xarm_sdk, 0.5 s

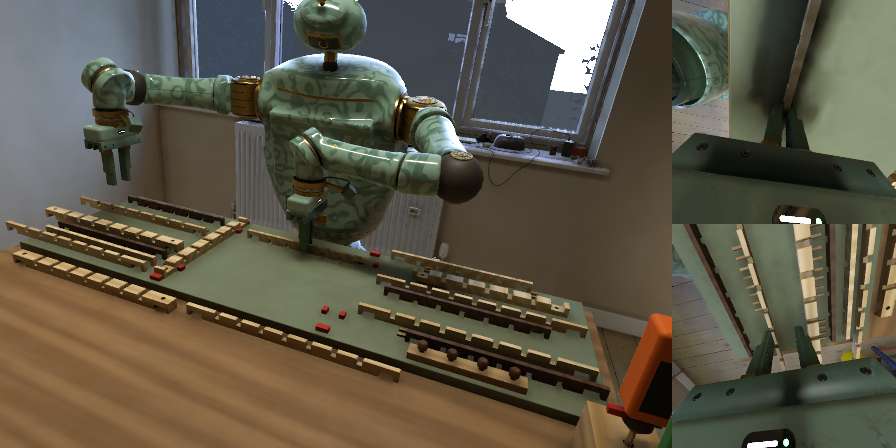R 480 -359 904, 0 0 -100, 100 0 0, 30. L 404 76 811, 0 0 -100, 100 0 0, 7. Base. Camera 1196 416 1231, -87 -30 -39, -36 93 8
right.set_servo_cartesian([479.6, -358.8, 903.6, -180.0, -0.2, 89.9])
right.set_gripper_position(230)
left.set_servo_cartesian([403.9, 76.4, 811.4, 180.0, 0.0, 90.0])
left.set_gripper_position(55)
base.move(0.0, 0.0, 0.0)

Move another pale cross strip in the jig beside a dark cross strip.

right.set_servo_cartesian([479.6, -358.8, 903.6, -179.9, -0.2, 90.0])
left.set_servo_cartesian([404.4, 77.3, 827.7, 179.9, 0.1, 90.0])
left.set_gripper_position(3)
base.move(0.0, 0.1, 0.0)
